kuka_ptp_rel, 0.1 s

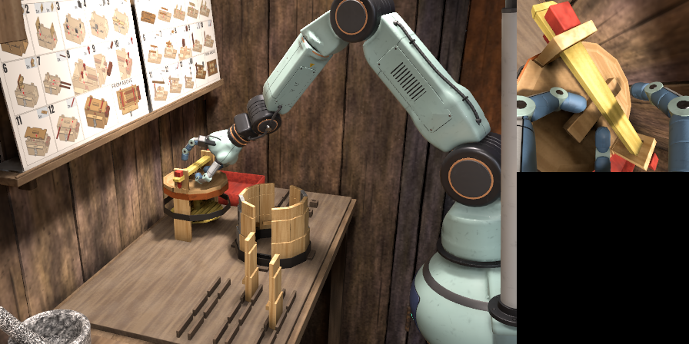R joints 17 30 103 123 16 -73, 645 -153 182, 75 -2 -66, 32 -87 38, 51, tips 0 -28 132, 38 22 147, -24 14 132. Torso joints 274. Base. Camera 52 1042 675, 31 -88 -35, -94 -33 0

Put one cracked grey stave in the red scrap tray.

PTP_REL {A1 0.24, A2 -1.46, A3 0.69, A4 -2.89, A5 -0.22, A6 2.84}
